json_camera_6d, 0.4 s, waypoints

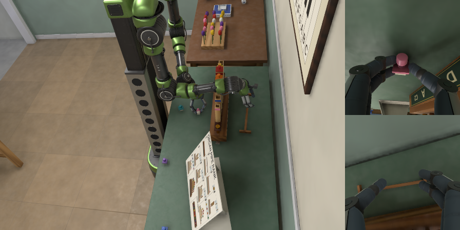R 450 -83 1660, 57 58 58, -30 80 -51, 55, tips 0 -37 146, 12 36 146, -12 36 147. L 171 -29 1920, 14 90 42, 99 -11 -9, 19, tips 0 18 145, 12 -17 146, -12 -18 147. Base. Camera 1481, -14 -64 -76
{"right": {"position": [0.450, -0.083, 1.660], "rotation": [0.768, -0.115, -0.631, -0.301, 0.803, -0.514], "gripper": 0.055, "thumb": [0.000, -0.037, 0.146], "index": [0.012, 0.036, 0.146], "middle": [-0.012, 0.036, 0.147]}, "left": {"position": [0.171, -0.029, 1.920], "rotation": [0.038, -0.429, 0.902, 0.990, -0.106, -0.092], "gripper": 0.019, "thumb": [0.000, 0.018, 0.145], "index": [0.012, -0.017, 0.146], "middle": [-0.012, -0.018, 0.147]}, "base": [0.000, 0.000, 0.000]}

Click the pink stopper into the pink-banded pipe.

{"right": {"position": [0.450, -0.083, 1.660], "rotation": [0.767, -0.115, -0.631, -0.301, 0.803, -0.514], "gripper": 0.056, "thumb": [0.000, -0.037, 0.146], "index": [0.012, 0.036, 0.146], "middle": [-0.012, 0.036, 0.147]}, "left": {"position": [0.169, -0.039, 1.909], "rotation": [0.041, -0.437, 0.898, 0.990, -0.104, -0.096], "gripper": 0.004, "thumb": [0.000, 0.010, 0.142], "index": [0.012, -0.010, 0.144], "middle": [-0.012, -0.011, 0.145]}, "base": [0.000, 0.000, 0.000]}
